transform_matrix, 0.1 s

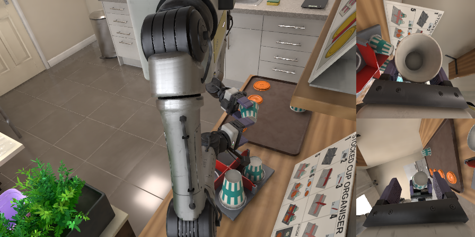R 171 28 223, 63 75 -20, -18 -11 -98, 74. L 162 152 206, 77 -61 -18, 23 0 97, 64. Base. Camera 190 -671 896, -27 71 -65, 96 26 -11
right matrix: 0.754 -0.180 0.631 0.171 -0.654 -0.113 0.748 0.028 -0.063 -0.977 -0.203 0.223; gripper: 0.074
left matrix: 0.598 0.226 0.769 0.162 0.790 -0.001 -0.613 0.152 -0.138 0.974 -0.179 0.206; gripper: 0.064
base: 0.000 0.000 0.000

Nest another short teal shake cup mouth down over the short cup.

right matrix: 0.752 -0.188 0.631 0.170 -0.655 -0.110 0.747 0.036 -0.071 -0.976 -0.206 0.222
left matrix: 0.624 0.192 0.758 0.150 0.757 0.091 -0.647 0.124 -0.193 0.977 -0.089 0.216; gripper: 0.063
